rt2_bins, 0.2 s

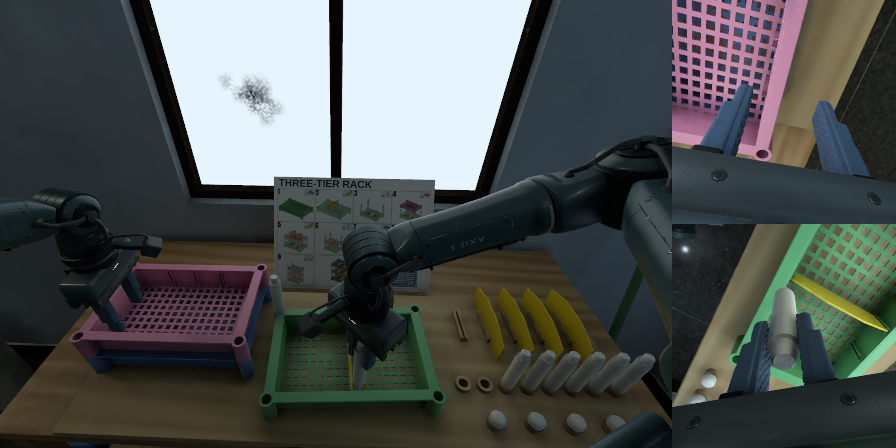R 364 -176 199, 0 0 -100, 93 36 0, 22. L 582 175 215, 0 0 -100, -92 39 0, 50. Base. Head -22 37. Camera 110 -32 673, 75 -29 -60, -37 -93 0

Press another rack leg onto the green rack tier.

0 136 164 127 128 128 128 255 128 128 128 128 128 128 138 128 128 128 128 128
